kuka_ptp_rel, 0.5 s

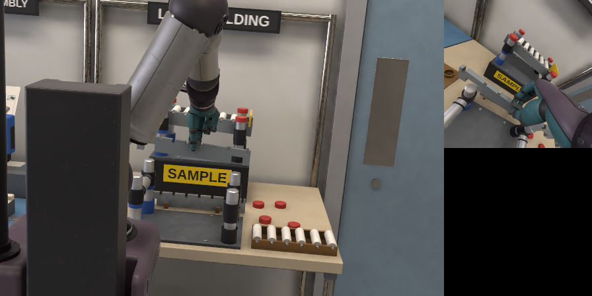R joints 96 28 83 114 -30 24 4, 495 -147 1067, 8 4 -100, 100 -6 8, 6, tips 15 37 124, 24 58 125, 6 57 125, -10 41 57, -22 41 51. Torso joints 681. Camera -931 -210 1408, 97 -1 -23, 1 -100 7

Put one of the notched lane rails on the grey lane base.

PTP_REL {A1 -4.14, A2 0.43, A3 -7.62, A4 4.35, A5 -2.52, A6 -7.00, A7 0.96}
GRIP(0.0)
SET_ring({ring_x 0.2, ring_y 1.2, ring_z -0.8})
